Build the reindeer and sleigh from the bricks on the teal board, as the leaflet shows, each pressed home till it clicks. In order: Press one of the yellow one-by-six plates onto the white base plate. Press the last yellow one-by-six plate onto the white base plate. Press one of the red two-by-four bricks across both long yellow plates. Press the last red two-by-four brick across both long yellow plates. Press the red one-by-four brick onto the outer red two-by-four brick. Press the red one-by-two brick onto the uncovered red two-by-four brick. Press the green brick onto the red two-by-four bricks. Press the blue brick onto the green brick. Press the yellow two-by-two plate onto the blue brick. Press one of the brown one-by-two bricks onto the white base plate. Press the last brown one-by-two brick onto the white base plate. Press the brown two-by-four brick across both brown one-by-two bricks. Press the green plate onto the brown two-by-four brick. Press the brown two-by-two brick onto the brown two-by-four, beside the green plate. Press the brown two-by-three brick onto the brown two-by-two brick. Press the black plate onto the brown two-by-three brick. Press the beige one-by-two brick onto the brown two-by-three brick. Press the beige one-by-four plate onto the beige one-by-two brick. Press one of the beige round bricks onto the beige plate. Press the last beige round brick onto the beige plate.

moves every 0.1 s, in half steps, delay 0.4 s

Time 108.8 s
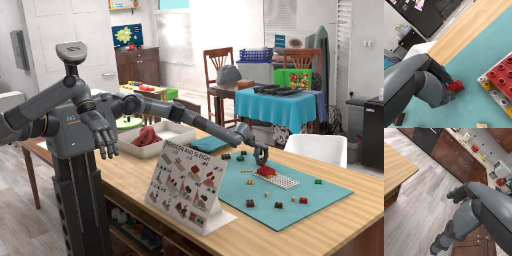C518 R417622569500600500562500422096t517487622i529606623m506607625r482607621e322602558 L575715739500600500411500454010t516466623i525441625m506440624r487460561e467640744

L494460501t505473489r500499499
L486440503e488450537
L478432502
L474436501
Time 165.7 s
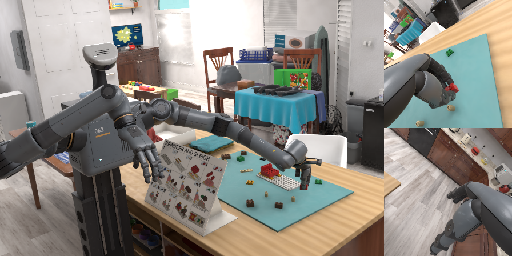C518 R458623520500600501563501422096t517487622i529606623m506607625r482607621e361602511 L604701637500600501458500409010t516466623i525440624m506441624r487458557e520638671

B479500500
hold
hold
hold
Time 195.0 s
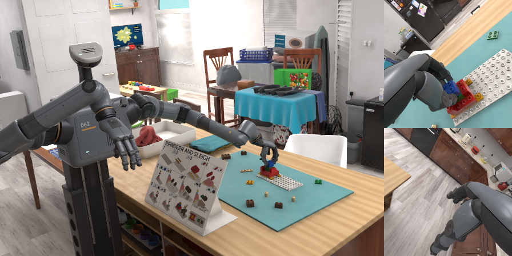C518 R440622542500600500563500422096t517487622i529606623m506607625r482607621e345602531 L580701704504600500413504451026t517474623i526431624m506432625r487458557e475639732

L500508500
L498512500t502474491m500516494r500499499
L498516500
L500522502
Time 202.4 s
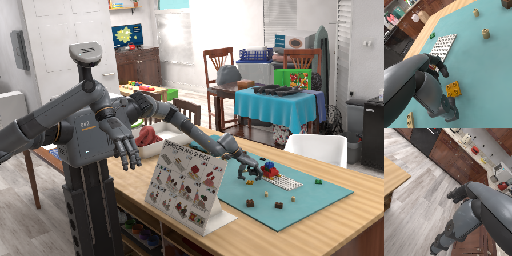C518 R440622542500600500563500422096t517487622i529606623m506607625r482607621e344602531 L554718690500600500401500513027t517484608i527424609m506456575r487460566e458640741

Lt500497500i500502500
Lt500495500i500505500
hold
Lt500496500i500505500
Li500505500
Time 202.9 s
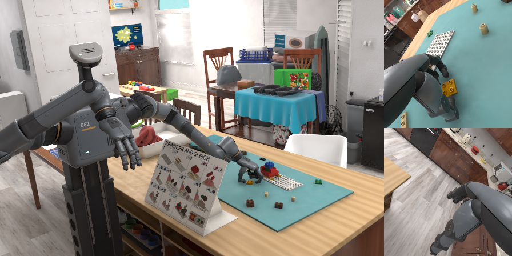C518 R440622542500600500563500422096t517487622i529606623m506607625r482607621e345602531 L554721690501600500401500513027t517484608i527424609m506456575r487460566e459641741

Li500505500
Lt500498500i500505500
Lt500497500i500505500
L500502500t500501500i500501500
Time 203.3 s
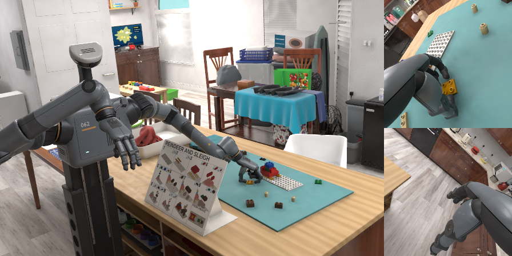C518 R440622542500600500563500422096t517487622i529606623m506607625r482607621e345602531 L554721690501600500401500513020t517479608i526429609m506456575r487460566e459641741

Lt500498499i500503499m500500499r500500499
L498504500m500500498r500500498
Lt501495499i500504499m500500497
Lr500500498
hold
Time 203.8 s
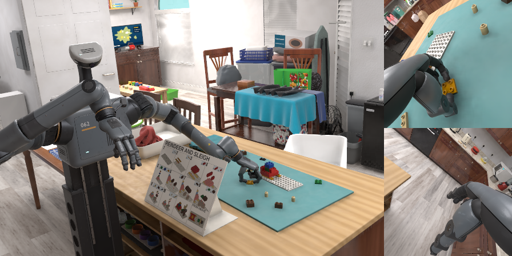C518 R440622542500600500563500422096t517487622i529606623m506607625r482607621e345602531 L554721690501600500401501513016t517478608i526434609m506456575r487460566e459642741

Lt500497499
hold
hold
L500486500
L500468500500500502500
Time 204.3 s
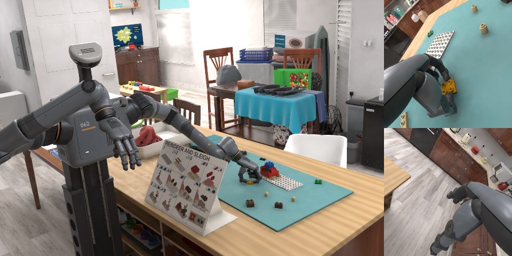C518 R439622542500600500563500422096t517487622i529606623m506607625r482607621e345602531 L554721690501600500401501513014t517476608i526434609m506456572r487460564e459642741

L504450500500496502500t501497499i500506498m500500499
L506440505500490500500t501495499i499507497r500499499
L515446510500480500500
L527458515500472500500t501494498i499508497m500500499r500500499
L534468517500468500500e521500490
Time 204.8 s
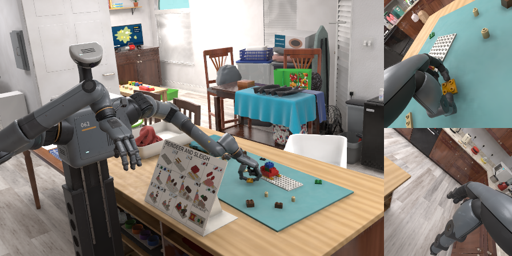C518 R440622542500600500563500422096t517487622i529606623m506607625r482607621e345602531 L554715690500600500401500512014t517475608i526434609m506456571r487460564e459638742

L536474522500466500500t501492497i499509496m500500498r500500499
L536474522500466500500
L536476522502466500500t501491497i499510495r500499498
L536480522502466500500t502490496i499511494m500500499
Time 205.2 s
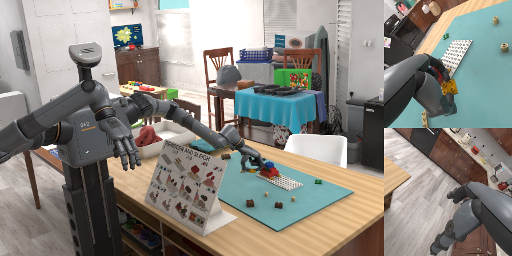C518 R439622542500600500563500422096t517487622i529606623m506607625r482607621e345602531 L558706692500600500400500496014t517476608i526434610m506456570r487459562e460636742

L536484522500466500500
L538486522500466500500
L538490522502466500500t502488495i499513494m500500499r500500499e537500475
L538496522502466500500
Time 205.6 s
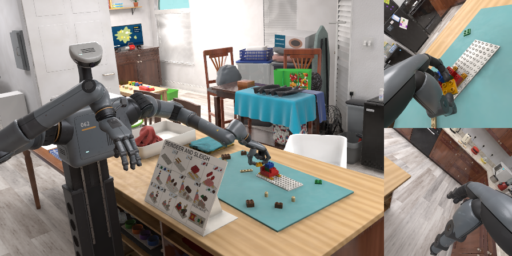C518 R439622542500600500563500422096t517487622i529606623m506607625r482607621e344602531 L568700698500600500406500467014t517476609i526434610m506456569r487458561e467638738

L534502521500468498500
L523512514500478498500t502486494i499514492m500499498r500500499
L510518505500488500500
L502512502t503485494i499515492
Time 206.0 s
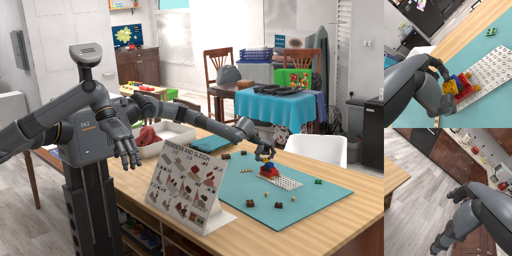C518 R440622542500600500563500422096t517487622i529606623m506607625r482607621e345602531 L576698703499600500418499443014t517476608i526435610m506456567r487458560e475639732

hold
Lt503484493i499516491m500500499r500499499
hold
L500500500500500498500t503483492i499517490m500500499r500499498
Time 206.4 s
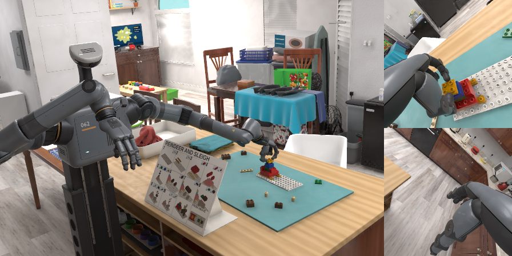C518 R440622542500600500563500422096t517487622i529606623m506607625r482607621e345602531 L579701705499600499425499434014t517475608i526435610m506455566r487458559e478641729

L502502500492500495500
L502504502485498490500
L500502504489498493500
L498502502494500497500
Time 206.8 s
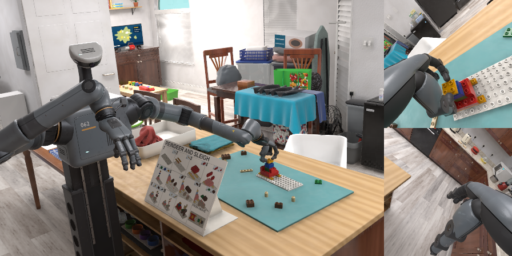C518 R440622542500600500563500422096t517487622i529606623m506607625r482607621e345602531 L579701705500600500425500434014t517475609i526435610m506455565r486457557e478641729

hold
hold
hold
hold
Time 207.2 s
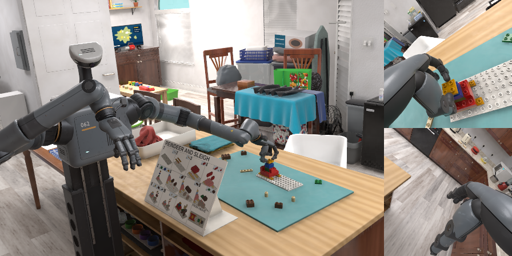C518 R440622543500600500563500422096t517487622i529606623m506607625r482607621e345602531 L580701705505600492425498434014t517475609i526435610m506455564r486457557e475643730

hold
L500502500
L500504498
L500506498
L500508500
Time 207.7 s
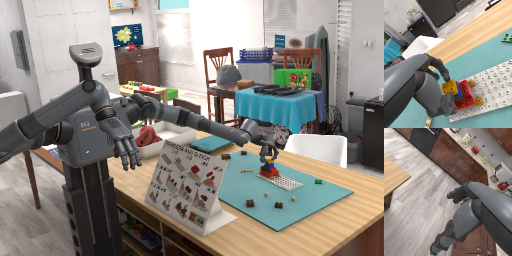C518 R440622542500600500563500422096t517487622i529606623m506607625r482607621e345602531 L580701705505600491425498434014t517475609i526435610m506455564r486457557e475643730

L500512500
L500518500
L500522500
L500524502
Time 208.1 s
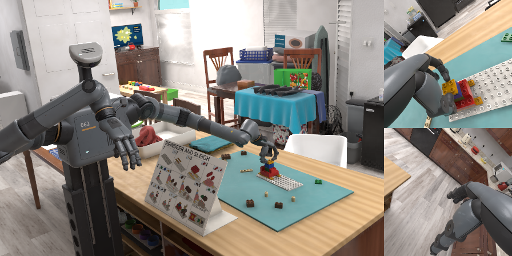C518 R440622542500600500563500422096t517487622i529606623m506607625r482607621e345602531 L580702705505600491425498434014t517475608i526434609m506455564r486457557e475644730

L500526502
L500526502
L500524502
L500518502
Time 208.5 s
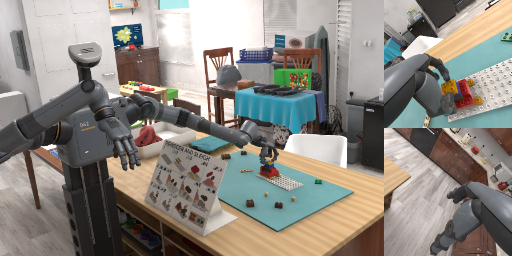C518 R439622542500600500563500422096t517487622i529606623m506607625r482607621e345602531 L580703705505599491425498434014t517475608i526434609m506455564r486457557e475644730

L500512502e502494502
L500506502
L500504502
hold
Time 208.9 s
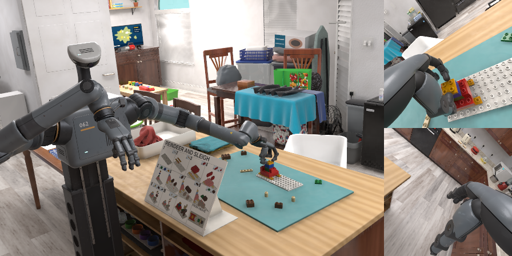C518 R439622542500600501563500422096t517487622i529606623m506607625r482607621e345602531 L580703705506599491425499434014t517475607i526434609m506455564r486457557e475644730

L500504500
hold
hold
L500502500t501491497i499509496
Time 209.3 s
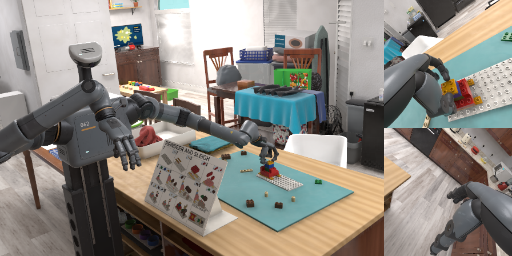C518 R439622542500600500563500422096t517487622i529606623m506607625r482607621e344602531 L580703705505600491425498434014t517475608i526434609m506455564r486457557e475643730

L500500500t500500499i500501500
Lt500501500i500499500
L500496500502500500500t500502500i500498500
L500480498504500502500t500503500i500497500
L501464492508502505500t500504500i500495500m500501503r500501503
L500464460512514505500m500500506r500501505
L498472434512524505500m500500506r500501505
L499484452508518505500t501500500m500500506r500501505
L500496484m500501505r500501505
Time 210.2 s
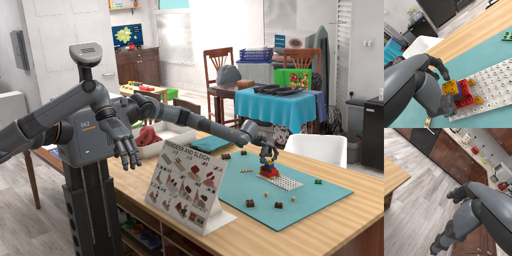C518 R440622543500600500563500422096t517487622i529606623m506607625r482607621e345602531 L580700705503600493425498434018t517478608i526431609m506455565r486457557e477641730

Lr500501504
hold
hold
hold
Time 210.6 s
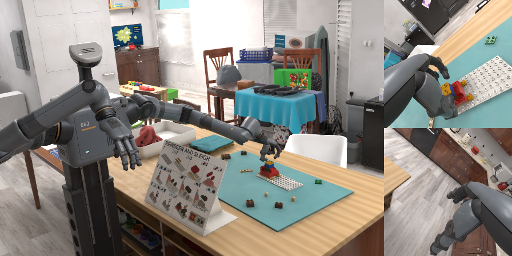C518 R440622542500600501563500422096t517487622i529606623m506607625r482607621e344602531 L579695695500600501418500443021t517480608i526428609m506456572r487459563e480640728

Le504482504
L500498498e511458509
Le513446509
Le511444507
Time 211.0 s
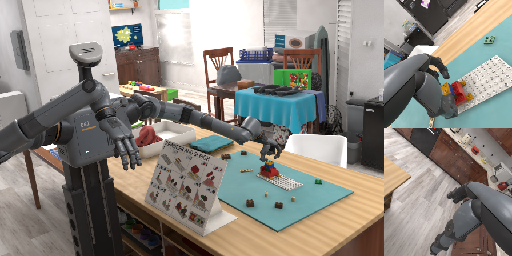C518 R440622543500600500563500422096t517487622i529606623m506607625r482607621e345602531 L579695696499600500418500443021t517480608i526428609m506457575r487460566e480640728

Le514448501
hold
hold
hold
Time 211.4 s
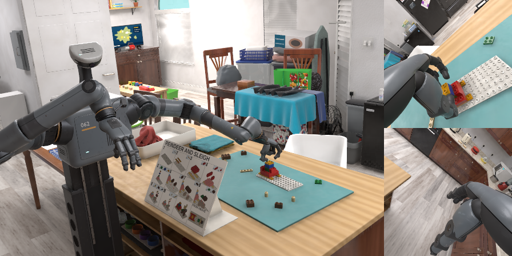C518 R440622542500600500563500422096t517487622i529606623m506607625r482607621e345602531 L579695695500600500418500443021t517480608i526428609m506457575r487460566e483629730

L499492486500506498500t500502500i500498500
L497486466500514498500t500504500i501495500e504488498
L496492441500522498500e509490493
L496502419500528500500
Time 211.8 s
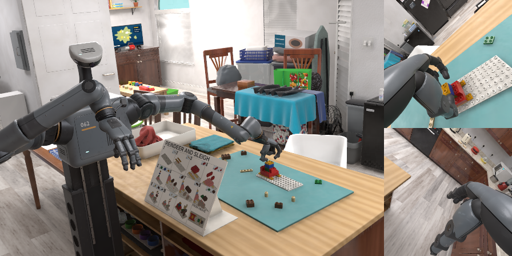C518 R440622542500600500563500422096t517487622i529606623m506607625r482607621e345602531 L579695695499600500418500443021t517480608i526428609m506457575r487460566e484626730

L497508403500532500500
L496514397500536500500
L496520397498536500500
L496522397498536500500
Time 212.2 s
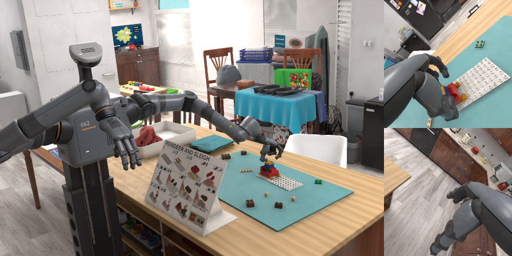C518 R440622543500600500563500422096t517487622i529606623m506607625r482607621e344602531 L579694688501600500413501452026t517483608i527424609m506457575r487460566e485624729

L494524397498538500500
L494528397498536500500
L494532399500536500500
L495532405500534500500
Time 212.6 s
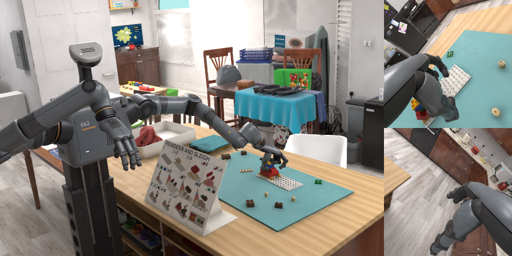C518 R440622542500600500563500422096t517487622i529606623m506607625r482607621e344602531 L578697666501600500403501476027t517484608i527423609m506457575r487460566e489628723

L496532419498530500500
L496532437498524500500
L498528462498516500500
L498522478498510500500
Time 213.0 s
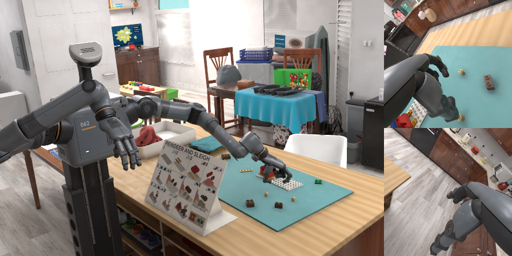C518 R440622542500600500563500422096t517487622i529606623m506607625r482607621e344602531 L577703643500600501400500504027t517484608i527423609m506457575r487460566e494637713

L499512492
L500504498500502500500
hold
hold
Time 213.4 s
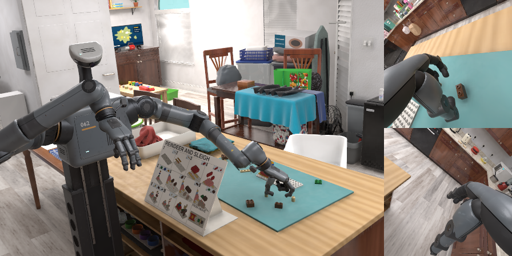C518 R440622542500600500563500422096t517487622i529606623m506607625r482607621e344602531 L577710628500600500403500523027t517484608i527423609m506457575r487460566e496644703

L496518500
L494534499
L496538500
L500532500
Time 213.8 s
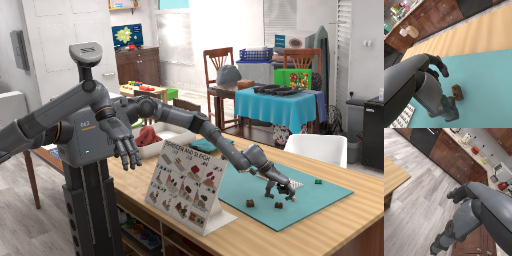C518 R440622542500600500563500422096t517487622i529606623m506607625r482607621e344602531 L576711627500600500403500525027t517484608i527423609m506457575r487460566e496644703

L500518500
hold
hold
hold
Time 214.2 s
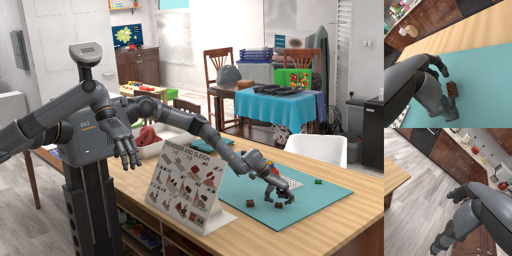C518 R440622542500600500563500422096t517487622i529606623m506607625r482607621e344602531 L576718627500600500403500525027t517484608i527423609m506457575r487460566e495648701

hold
Lt500495500i500505500
hold
Li500505500
Lt500498500i500505500
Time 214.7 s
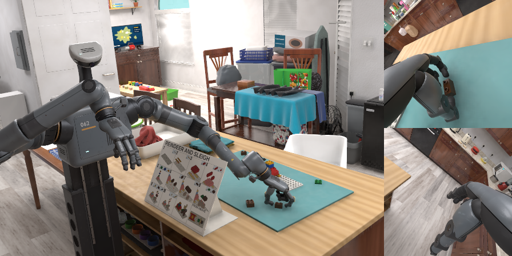C518 R440622542500600500563500422096t517487622i529606623m506607625r482607621e344602531 L576719627500600500403500525027t517484608i527423609m506457575r487460566e494649701

Lt500498500i500505500
Lt500498500i500505500
Lt500497500i500505500
L500498500500498500500t500499499i500503499
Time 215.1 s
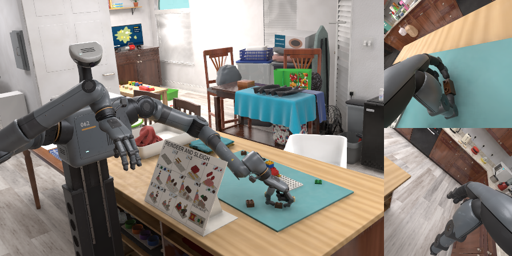C518 R440622542500600500563500422096t517487622i529606623m506607625r482607621e344602531 L576719627500600500403500525019t517479608i526430609m506457575r487460566e494649701

L500488504500496502500t501492497i500508496m500500498r500500498e506488505
L503476508500492502500t502486495i499513493m500500497r500500497
L513472527500482500500t502485495i499514493m500500497
L521474548500472500500t502483495i499517492m500500497r500500497
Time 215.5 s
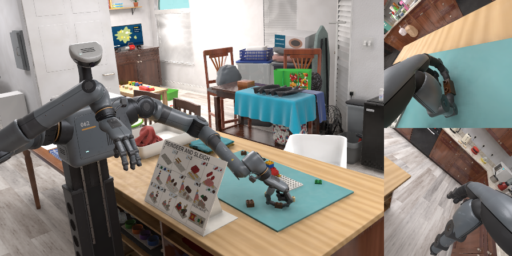C518 R440622542500600500563500422096t517487622i529606623m506607625r482607621e344602531 L576719627500600500403500524016t517478608i526434609m506457575r487460566e494649701

L526478559500468500500m500500497r500500497
L526484563500466500500m500500497
L528488563502464500500t503484494m500500497r500500497
L528490563502466500500
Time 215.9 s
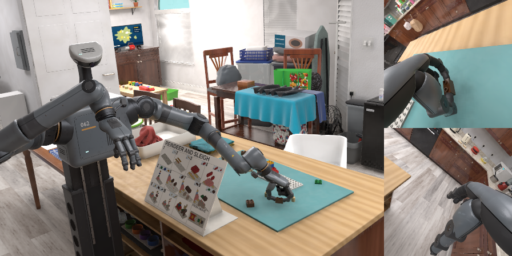C518 R440622542500600501563500422096t517487622i529606623m506607625r482607621e344602531 L578714632500600500401500514014t517476607i526434609m506457572r487460563e495646703

L528492563500466500500m500500497r500499497
L526494563500464500500e504494500
L526498563502464500500
L528498563502466498500m500499498r500499499
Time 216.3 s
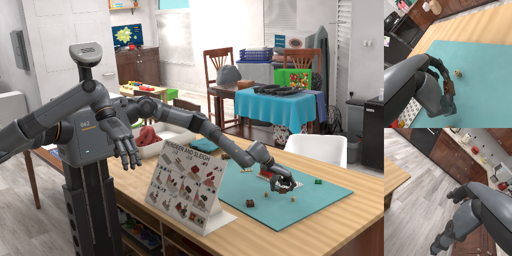C518 R440622542500600500563500422096t517487622i529606623m506607625r482607621e344602531 L585711647499600500401499485014t517475608i526434610m506457567r487459559e495644706

L528502563500466500500
L528504563500466500500
L524510559502468500500
L519516548502472500500
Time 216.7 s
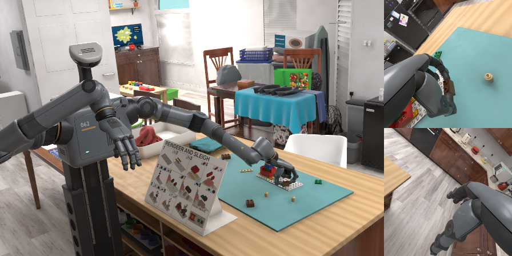C518 R440622542500600500563500422096t517487622i529606623m506607625r482607621e344602531 L590710660499600500408499462014t517475608i526434610m506456565r487458557e495644705

L513520531500480498500
L507518515500488498500
L502512504
hold
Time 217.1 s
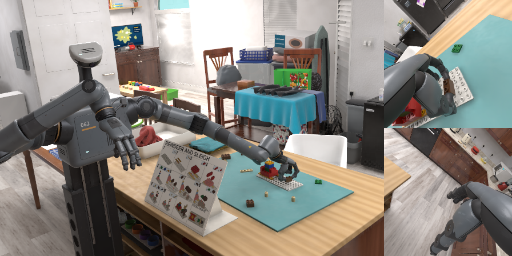C518 R440622543500600500563500422096t517487622i529606623m506607625r482607621e345602531 L596712674499600499422499438014t517475608i526434610m506456564r486458557e497646700

hold
L500502502502496500500
L502506502500494500500
L502504500500496500500
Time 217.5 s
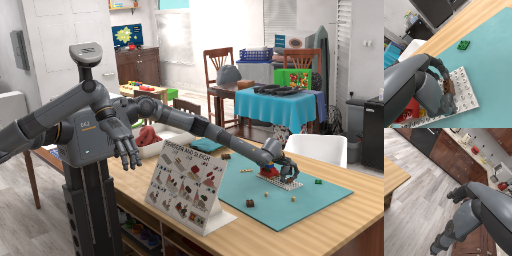C518 R440622542500600500563500422096t517487622i529606623m506607625r482607621e345602531 L597715676500600499425499434014t517475608i526434610m506456564r486458557e497647698

L500502498
hold
hold
L500498502
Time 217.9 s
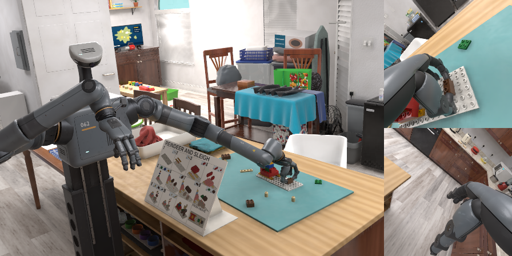C518 R440622542500600500563500422096t517487622i529606623m506607625r482607621e345602531 L598716677500600500427500431014t517475608i526434610m506456564r486458557e497647696

hold
hold
hold
L500502500
L500504500500498500500
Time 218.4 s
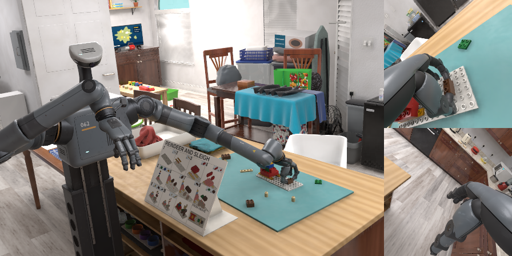C518 R440622542500600500563500422096t517487622i529606623m506607625r482607621e345602531 L597716677500600500427500431014t517475608i526434610m506456564r486458557e497647696

L500504498
L500504500
L500504500
L500506502
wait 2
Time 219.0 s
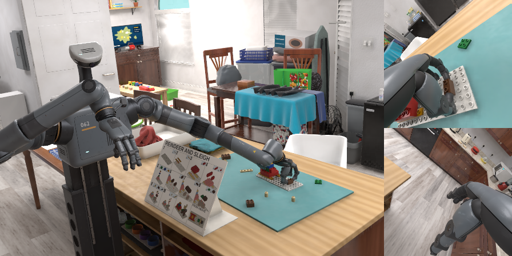C518 R440622542500600500563500422096t517487622i529606623m506607625r482607621e345602531 L598716676500600500428500431014t517475608i526434610m506456564r486458557e497648695

hold
L500508500
L500510500
L500512500
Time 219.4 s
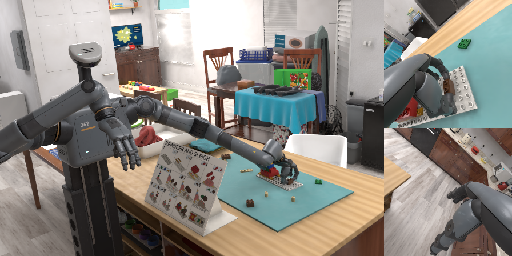C518 R439622542500600500563500422096t517487622i529606623m506607625r482607621e344602531 L598716676500600500428500431014t517475608i526434610m506456564r486458557e497648695

hold
L500508500
L500510500
L500512500
hold
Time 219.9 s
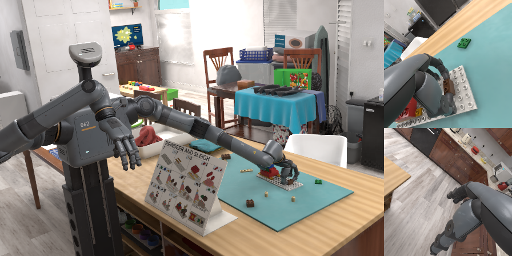C518 R439622542500600500563500422096t517487622i529606623m506607625r482607621e345602531 L598717676500600500428500431014t517475608i526434610m506456564r486458557e497648694

L500514500
hold
L500514500
L500516500
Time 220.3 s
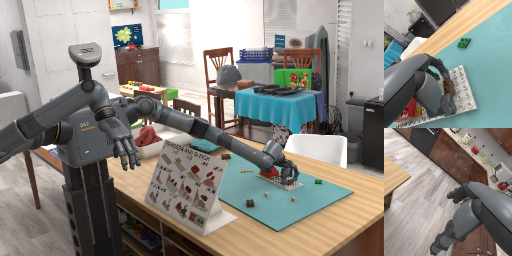C518 R439622542500600500563500422096t517487622i529606623m506607625r482607621e345602531 L598717676500600500428500431014t517475608i526434609m506456564r486458557e497648694

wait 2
L500508500t502492498i499509496
L500502500t500500501i500501500
L500500500t500501500i500499500
L500498500t500502500i500498500
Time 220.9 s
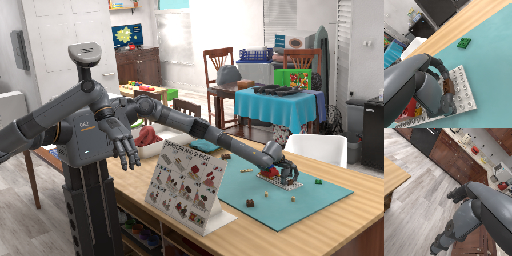C518 R439622542500600500563500422096t517487622i529606623m506607625r482607621e345602531 L598718676501600500428501431014t516475608i526434609m506456564r486458557e497649694

L500484500t500503500i500498500
L500464504500502502500t500503500i500498500
L492444519500504502500t500508501i501491500m500501504r500501504
L484434539500508500500t501505500i501492500m500500506r500501505
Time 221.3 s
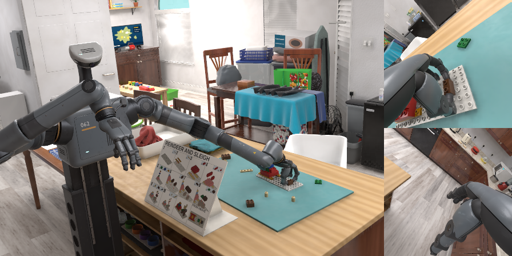C518 R440622542500600500563500422096t517487622i529606623m506607625r482607621e345602531 L598717676500600500428500431016t516477608i526432610m506456564r486458557e497648694

L478440564500510500500t501503499m500500506r500501505
L470450583498512502500i500499499m500500506r500501505
L465462593498514502500m500500505r500501505e461440595
L465470595500514500500
